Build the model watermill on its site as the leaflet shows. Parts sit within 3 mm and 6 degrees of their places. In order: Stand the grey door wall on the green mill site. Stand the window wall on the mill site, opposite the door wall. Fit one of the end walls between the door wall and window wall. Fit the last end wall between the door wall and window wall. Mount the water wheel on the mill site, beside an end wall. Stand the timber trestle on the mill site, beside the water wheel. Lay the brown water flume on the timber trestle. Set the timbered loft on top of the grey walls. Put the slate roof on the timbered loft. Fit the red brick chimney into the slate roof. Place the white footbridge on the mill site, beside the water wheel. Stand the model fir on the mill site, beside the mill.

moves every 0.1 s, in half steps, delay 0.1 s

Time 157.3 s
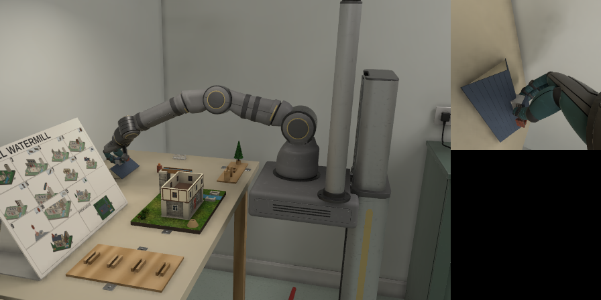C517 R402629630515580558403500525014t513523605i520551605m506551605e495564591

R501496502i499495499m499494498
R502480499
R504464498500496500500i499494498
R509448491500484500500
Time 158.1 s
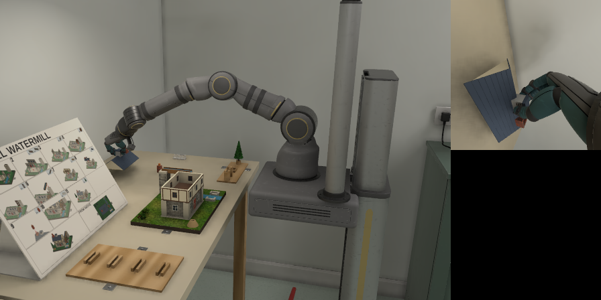C517 R404619628507580560401500511013t513524604i520551605m505550605e500551592

R535464466499454498500e555432519
R536466464499452498500
R537470466497452499500
R536472464498452501500
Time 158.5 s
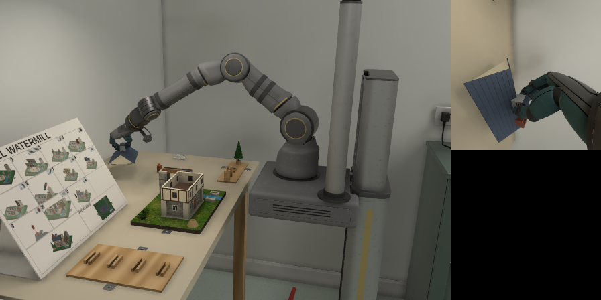C517 R410613622490580559401501483013t513524604i520551605m505550605e510538595

R536474464499454498500
R537476461499454498500
R538478463499454498500
R538480463499452498500
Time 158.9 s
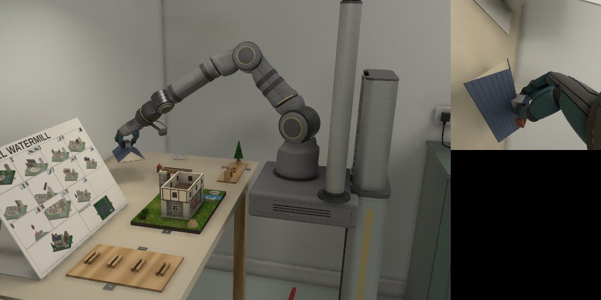C517 R416608615475580554410501456013t513524604i520551605m505550605e519532600

R538478463499452498500
R535478462499452498500
R535476462498452501500
R536478464498452501500
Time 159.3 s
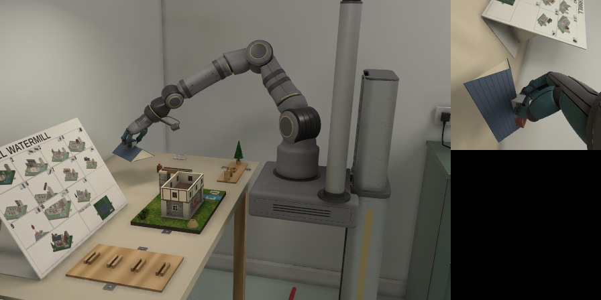C517 R422605608461581545427502432013t513524604i520551605m505550605e529534614

R536478464497452499500
R536480464499454498500
R536482464499454498500
R538484463500452500500
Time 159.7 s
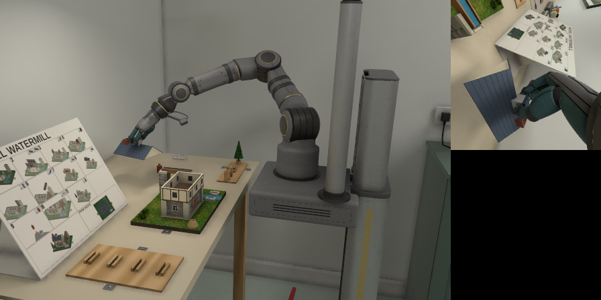C517 R428601600450581532449502414013t513524604i520551605m505550605e537543627

R538484463497452499500t500511497i500495499m500493497
R538484463499452498500
R535486462499452498500e498556525
R535488462500452500500e493550519
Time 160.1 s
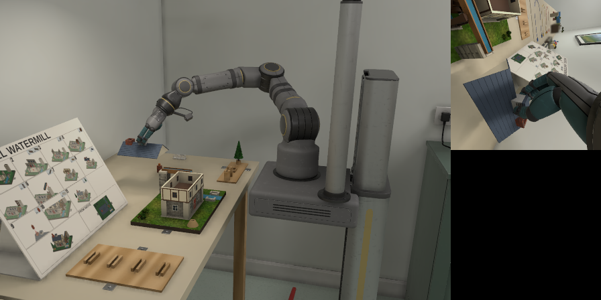C517 R434598593443581516475502403013t513524604i520551605m505550605e540553634

R535488462500452500500e491544513
R535488462500454500500e485536507
R535488460501454497500
R535490460501454497500
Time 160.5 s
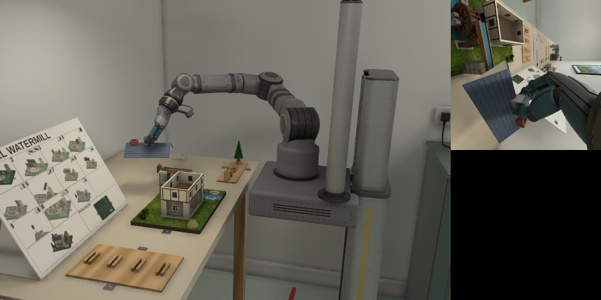C517 R440596586441581500504503400013t513524604i520551606m506550605e538561637

R536490459502452499500
R536490459500452500500
R535492460500452500500
R535492460499454498500
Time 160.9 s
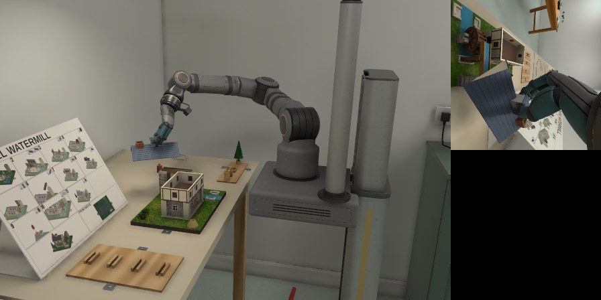C517 R447595578444581484532504405013t513524604i520551606m506550605e535565637

R535494460502454499500
R535494460502454499500
R535494460500452500500
R534496458500452500500
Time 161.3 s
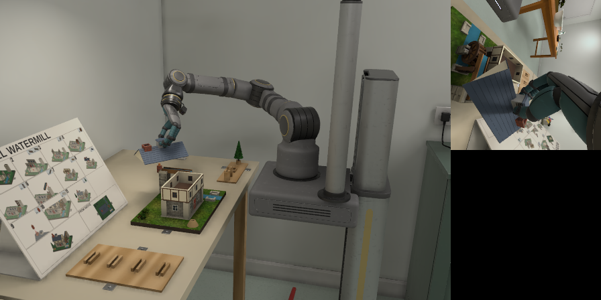C517 R453594570451581469557504418013t513524604i520551606m506550605e530567635

R534496458500452500500
R534498458502454499500
R534500458502454499500
R534502458502454499500e460510474
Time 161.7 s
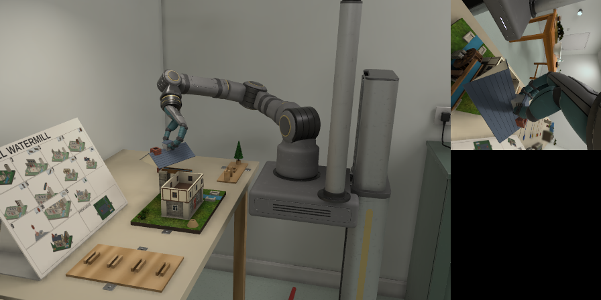C517 R459593562462581457579504438013t513524604i520551606m506550605e523568632

R534504458500452500500
R536510458500454500500
R537516457500458500500
R531526462500472500500
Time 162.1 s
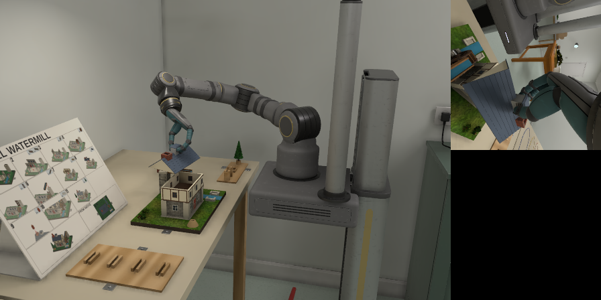C517 R466594555475582448593504463013t513524604i520551606m506550605e517570627

R524530471500484500500
R513524485
hold
hold
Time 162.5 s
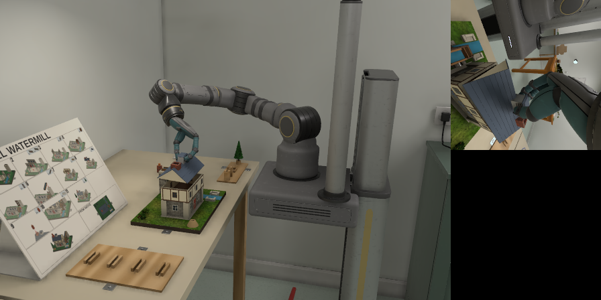C517 R471599549482582445597505476013t513524604i520551606m506550605e514571625

hold
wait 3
R499498503t501510498i498495498
hold
hold
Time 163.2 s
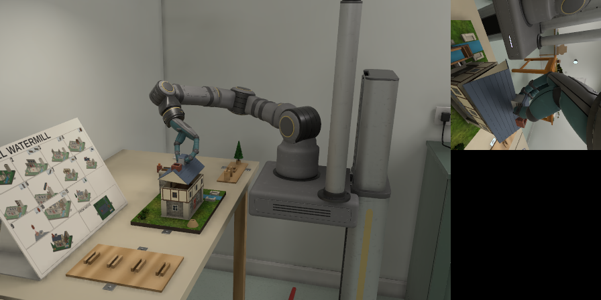C517 R471599549482582445597505476013t513524605i520550605m506550605e514571625

R501500502
hold
hold
R502502499501496506500
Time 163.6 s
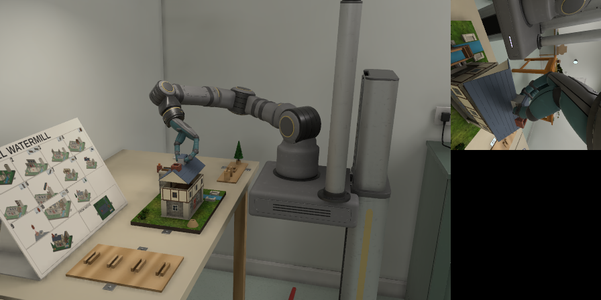C517 R471599549482582445597505476013t513524605i519550605m506549605e514571625

R502506499502492510500
R502510499
R501512502
R501512502
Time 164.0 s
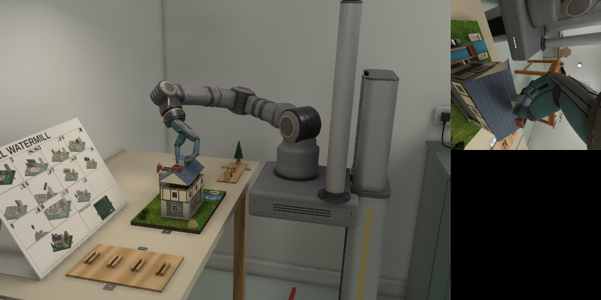C517 R471601549481582446597509479013t513524605i519550605m506549605e514571625

R501510502t500512497
R500510500
R500508500
R503506501
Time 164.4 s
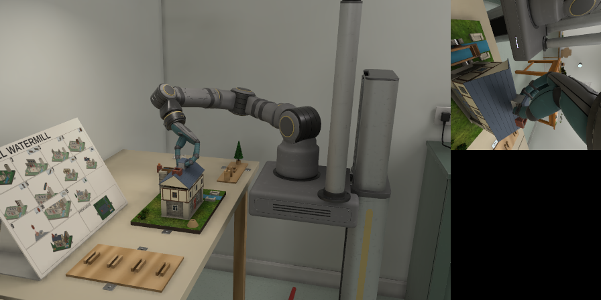C517 R471603549481582446597509479013t513524605i519550605m506549605e514572626

R506502499
R504502500499500498500
R500502500499500494500
R496502500499500492500
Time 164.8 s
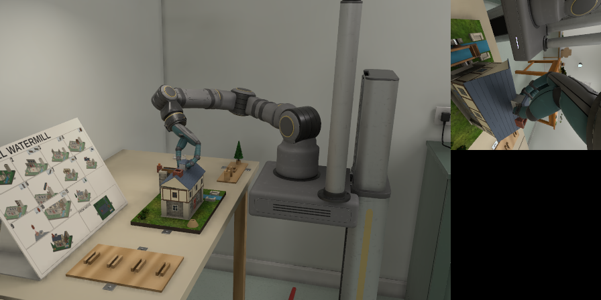C517 R472603549481582445597508479013t513524605i519550605m506549605e514572626

R493502499499500492500
hold
R497500497497500499500
R500502500
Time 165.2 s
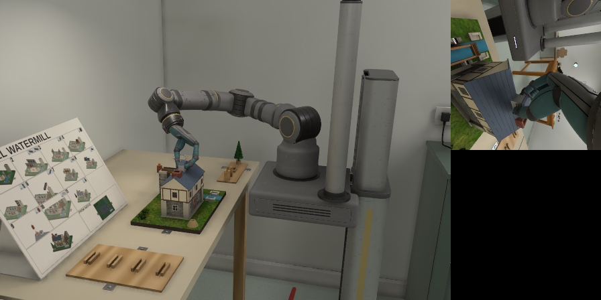C517 R471604548485582445598504479013t513524605i519550605m506549605e513573625

R501502502494500501500
R500504504494500501500
R500504504494500501500
Rt499511497i500496499m499494497
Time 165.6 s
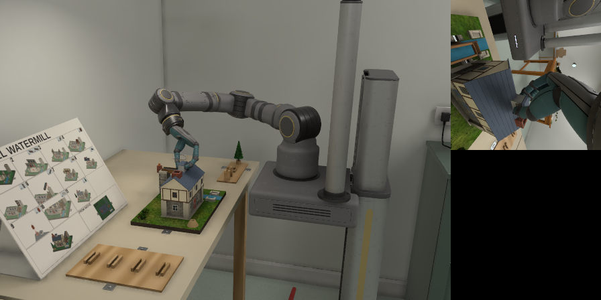C517 R471604548484580442598504479013t513524605i519550605m506549605e513574625

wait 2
Rt499509498i500497499m500495498
Rt500503499i500499499m500498499
Rt500499500i500501500m500501500
Rt500499500i500501500m500501500
Rt500498500i500502500m500502500
Rt500498500i500503500m500503500
Rt500495500i500506500m500507500
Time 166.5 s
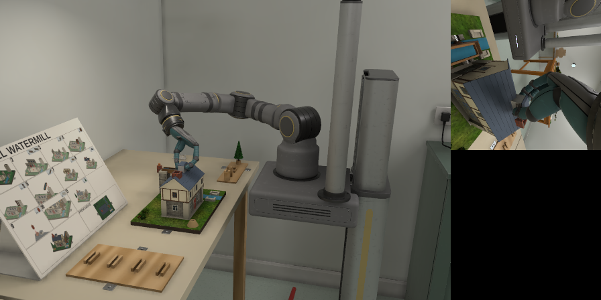C517 R471605548484580442598504479017t513522605i520552605m505551605e514575626

Rt500492499i500511500m500512500
Rt500494499
Rt500497500
hold
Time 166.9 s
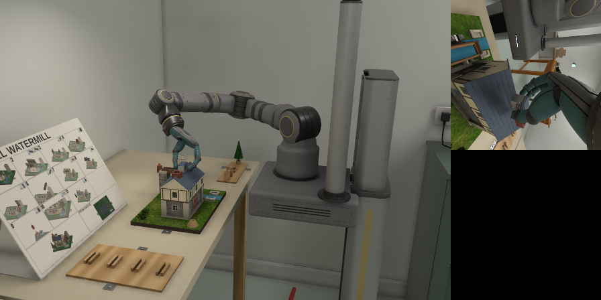C517 R471605548484580442598504479033t513515604i520561605m505561605e514575626

hold
R502498504
R502486510
R505474520
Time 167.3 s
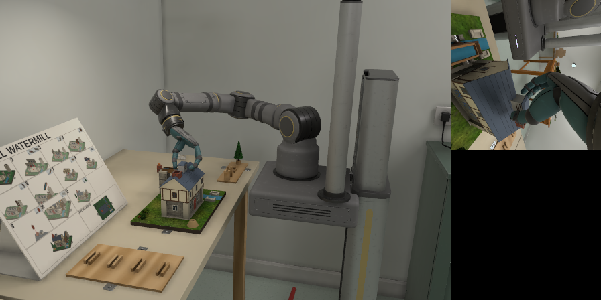C517 R471605549484580442598504479036t513515605i520564605m505564605e514575626

R504462524
R503458527
R494462527
R486470528
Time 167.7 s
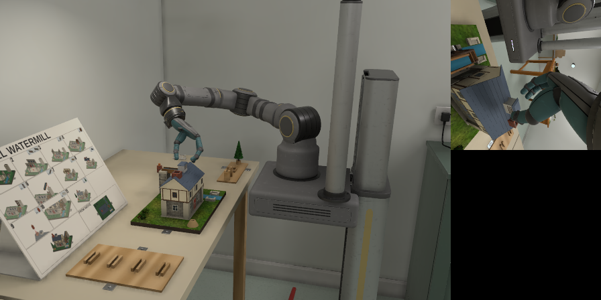C517 R471598553484579442598504479036t513515605i520564605m505564605e516573627

R487482519
hold
hold
hold
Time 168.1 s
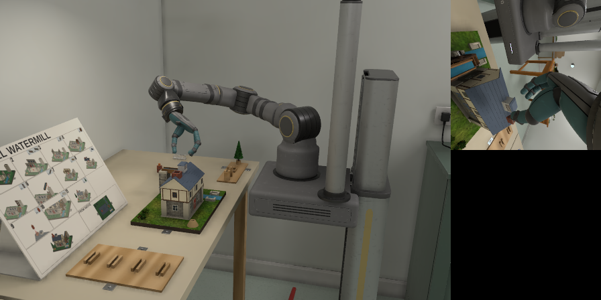C517 R470595556484579441598504479036t513515605i520564605m505564605e516571627

hold
Rt500498500i500504501m500496498
Rt500490501i498512502m499483489
Rt500481500i496519500m499477476
Rt500479498i494518498m500478463
Rt500483498i495514497m501490470
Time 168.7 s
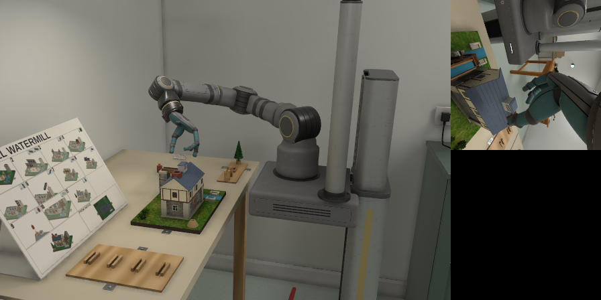C517 R470595556484580442598504479046t513502606i517578607m504544589e516571627

Rm501496484
Ri498504499m501498494
Rm500499496
Rm500500497 B499500500
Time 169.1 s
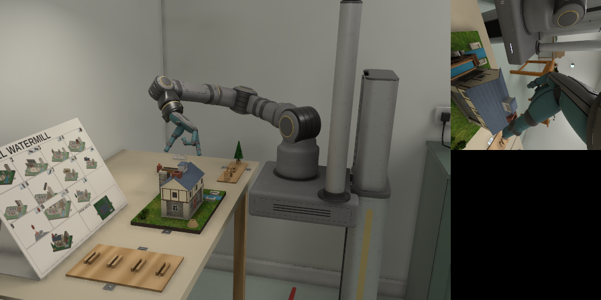C517 R470595556484580442598504479060t513490603i513589604m505536565e516571627

B492500500
B478500500
B462500501
B449500501
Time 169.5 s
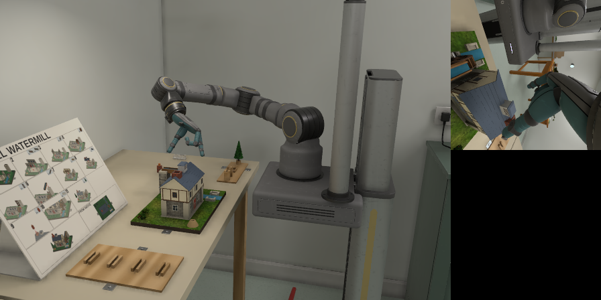C517 R474596554484580441598504479061t513489603i513589604m505537562e519571626

B442499501
B440499501
B443499501
B451500501
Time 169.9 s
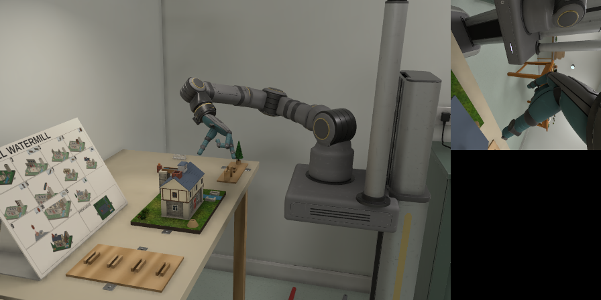C517 R497595548484579441598504479061t513489603i513589604m505537562e540571620

B463500500
B479500500
hold
hold
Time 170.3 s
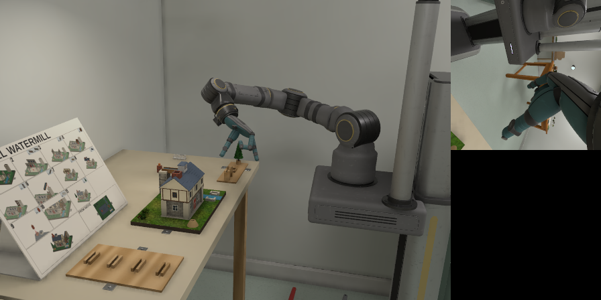C517 R511595544484580442598504479061t513489603i513589604m505537562e556571616

hold
hold
hold
hold
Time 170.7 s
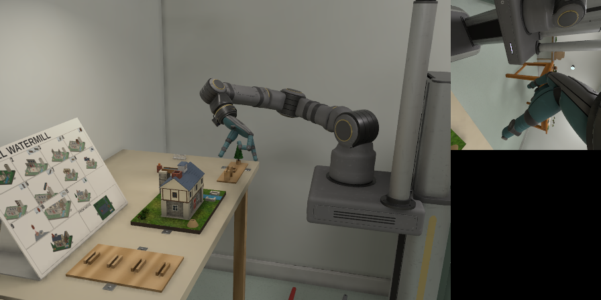C517 R510595545484580441598504479061t513489603i513589604m505537562e556571616

hold
R488504517500506500500t500510501i500495501
R475508533500514500500t500516501i500489501
R463512550500526500500t500515501i500488501
R459514556500536500500t500512500i500490500
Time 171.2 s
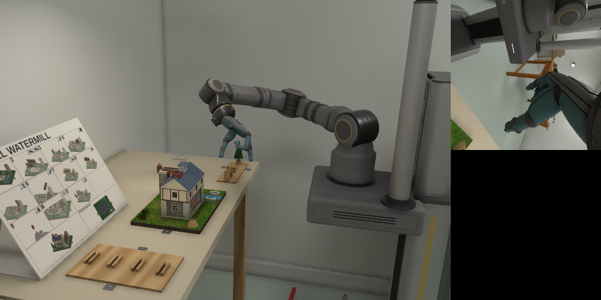C517 R507596548481580442597504474045t513500605i513580606m505537562e556571617

R457514559499544498500t500512500i500490500
R455516560499546498500t500512500i500489500
R455516560500546500500t500506500i500489500
R455516560500546500500i500496500
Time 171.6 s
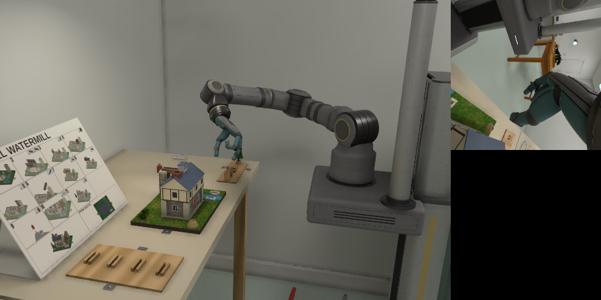C517 R499599558468580448587503451025t513514605i513568606m505537562e561572620

R455516560500548500500t500502500i500496500
R455516560500548500500t500499500
R454518558500548500500t500504499i500492499m500500499
R454516558500548500500t500501500i500498500m500499500e521510512
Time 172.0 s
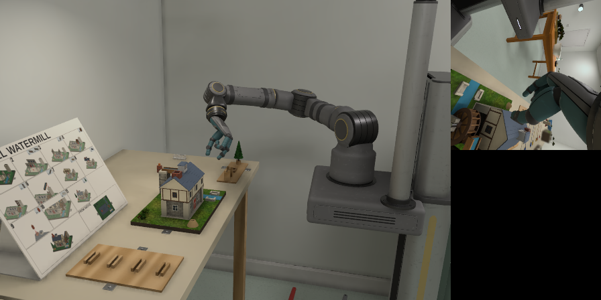C517 R491602569455580460570503428022t513515605i513563606m505537562e567573624

R454518558499548498500m500500501
R454518558500546500500i500502500m500500501
R454518558500546500500
R454518558500546500500
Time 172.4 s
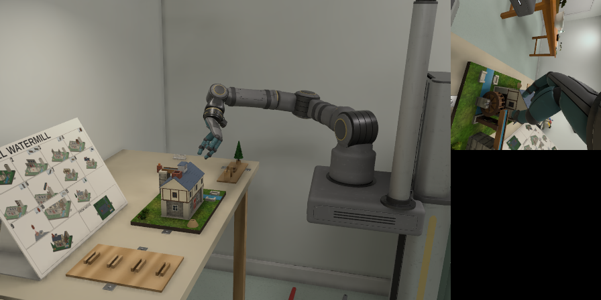C517 R483605580446580473546502411019t513516605i513561605m505536563e570574626

R453518556498548501500t500501500
R453520556498548501500
R451518557500548500500
R453520556500548500500
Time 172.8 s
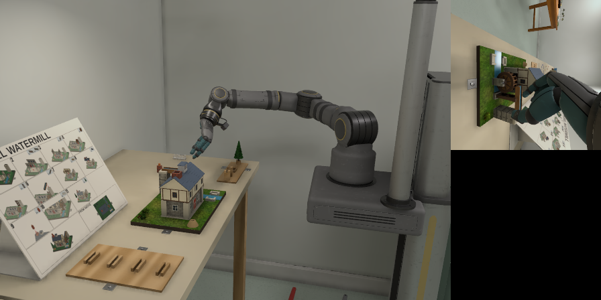C517 R474609591441580489519501402019t513517605i513561605m505536563e572574626

R451518557500548500500
R453520556500546500500
R453520556500546500500
R450522555500546500500
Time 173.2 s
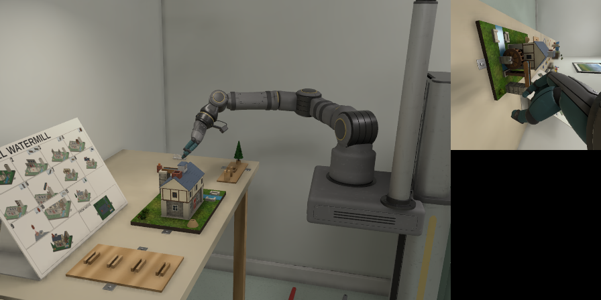C517 R466612601440580506491501400019t513517605i513561605m505536563e572573626

R450522555499548503500
R450522555499548503500e481494491
R452524555501548502500e480496489
R452526555500546500500e473492484
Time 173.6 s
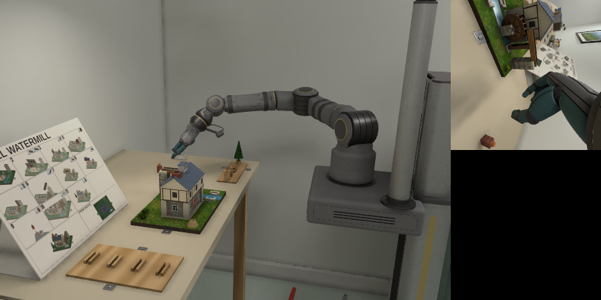C517 R457616612444580522463500407019t513517605i513561605m505536563e570571625

R450530555500546500500e464492479
R450532555500542500500
R456532548500530500500
R466532537501516502500
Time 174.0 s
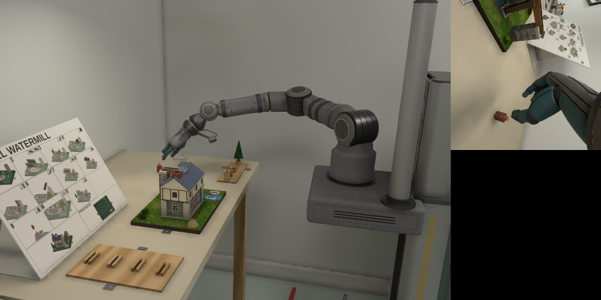C517 R448623623453580537439500421019t513517605i513561605m505536563e562571621

R481522522
R492512510
R499502503500500500500
hold
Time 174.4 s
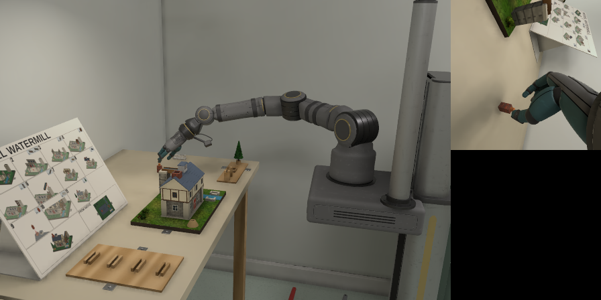C517 R446625626453580538437500423019t513517605i513561605m505536563e559574619

hold
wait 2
R492512506
R483524512
R477536517
